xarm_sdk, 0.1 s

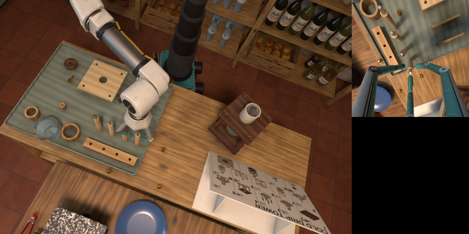R 645 -243 141, -1 0 -100, -27 96 0, 35, tips 0 -24 199, 21 12 200, -21 12 199. Base. Camera 952 -238 1037, -39 14 -91, 1 99 15
arm.set_servo_cartesian([644.9, -242.7, 140.6, -179.9, -0.4, -164.1])
arm.set_gripper_position(168)
arm.move_thumb(0.0, -23.8, 199.1)
arm.move_index(20.5, 11.8, 199.5)
arm.move_middle(-20.6, 11.9, 199.4)
base.move(0.0, 0.0, 0.0)

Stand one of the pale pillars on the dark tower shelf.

arm.set_servo_cartesian([645.5, -242.4, 123.1, -179.8, -0.2, -164.1])
arm.set_gripper_position(169)
arm.move_thumb(0.0, -23.8, 199.0)
arm.move_index(20.8, 12.3, 198.8)
arm.move_middle(-20.3, 11.5, 199.4)
base.move(0.0, -0.1, 0.0)
